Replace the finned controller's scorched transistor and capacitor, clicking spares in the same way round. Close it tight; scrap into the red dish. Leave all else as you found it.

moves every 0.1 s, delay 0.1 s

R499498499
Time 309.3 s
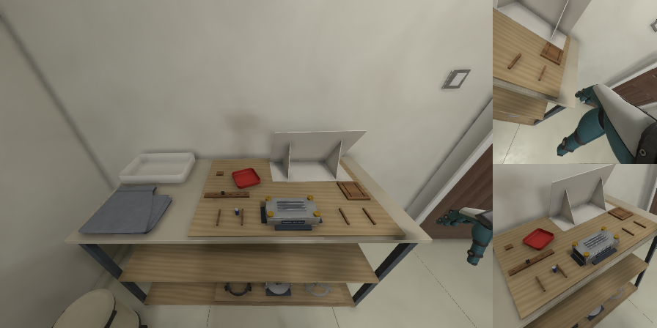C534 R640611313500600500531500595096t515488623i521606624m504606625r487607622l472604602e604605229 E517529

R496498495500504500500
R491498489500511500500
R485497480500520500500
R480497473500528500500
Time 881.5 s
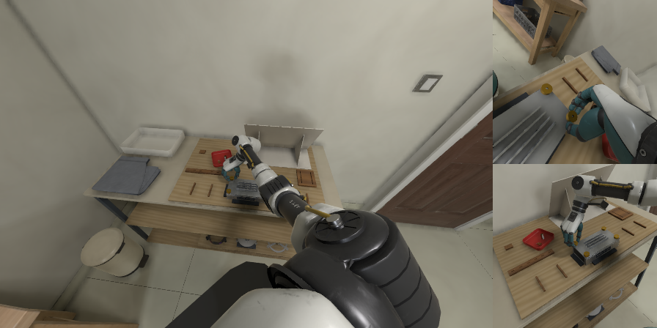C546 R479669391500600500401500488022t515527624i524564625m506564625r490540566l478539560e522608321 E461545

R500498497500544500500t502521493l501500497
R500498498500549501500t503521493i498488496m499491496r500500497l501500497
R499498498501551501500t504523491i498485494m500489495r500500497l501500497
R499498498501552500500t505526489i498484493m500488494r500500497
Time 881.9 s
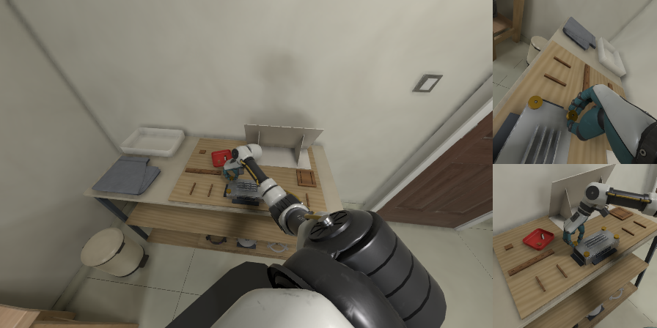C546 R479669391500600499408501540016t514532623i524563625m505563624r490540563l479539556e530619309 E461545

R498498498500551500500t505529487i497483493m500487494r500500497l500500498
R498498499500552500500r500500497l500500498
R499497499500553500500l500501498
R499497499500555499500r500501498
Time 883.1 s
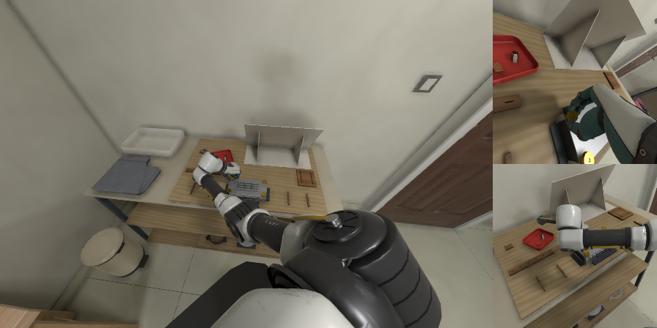C546 R478669391500600501585500552014t513532623i525561625m506562624r490542556l478542551e495612306 E461545

R500497499499509500500
Rt507525490
hold
Rt507523491i497487495m500490496
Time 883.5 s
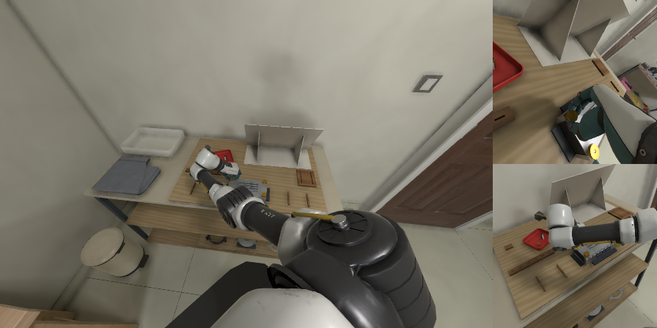C546 R478669391500600500594500535014t513532623i525562625m506562624r490543556l478542551e491606311 E461545

R500497499500498500500t503511497i498494498m500496498
R500497499500495500500t499500500i500501500m500501500
R500497499500485500500t500498500i500503500m500502500
R500498499499472500500t500496500i500504500m500504500
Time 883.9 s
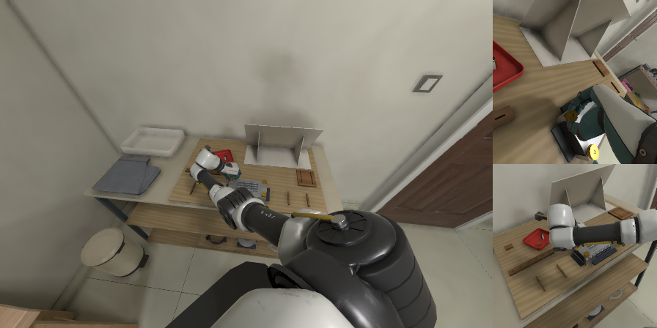C546 R478669391500600501593500538017t513531624i525563625m506563624r490543556l478542551e491607310 E461545

R500498499499461500500t501493500i500506500m500506500r500498502l500499501
R501499498500453500500t501494500i499504500m500506500r500498506l500498505
R501499497500449500500t501496501m500502501r500500505l500499504
R501498497501447500500t501499501r500499503l500500504
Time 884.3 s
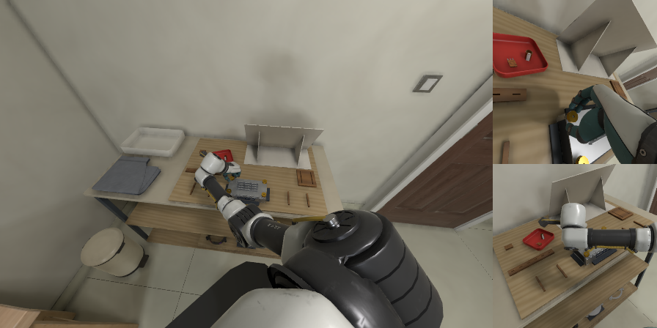C546 R478669391500600499565501576030t514525624i525569625m506570624r490541558l478540552e501619300 E461545

R501498499501447500500i500501501r500500502l501499504
R500499499500447500500r500500502
R500499499500447500500r500500502l501499503
R500498499500446501500r500500502
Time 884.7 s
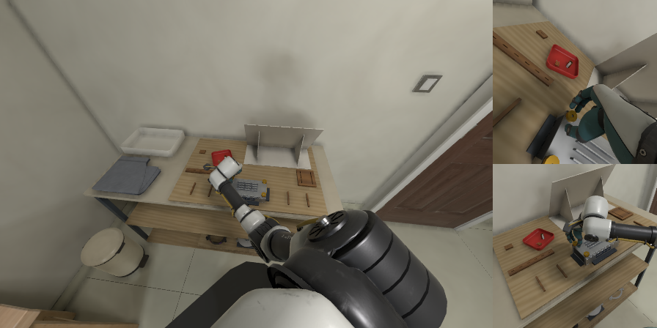C546 R479669391501600500498500600031t515524625i524570626m506570625r490541563l479539558e515627295 E461545

R500498499500447501500r500500502l500500501
R500498499499447501500r500500502
R500498499499448501500
R500498500499449501500
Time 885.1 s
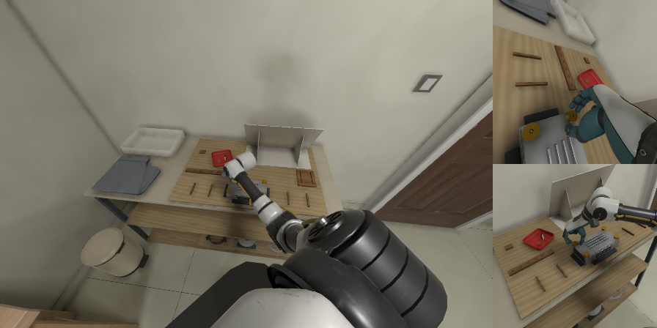C546 R479669391501600501431500573031t515524625i524570626m506570625r490541565l479539559e528624301 E461545

R500498500499450501500
R499498499499455501500
R499498499499460500500
R499498499499465500500
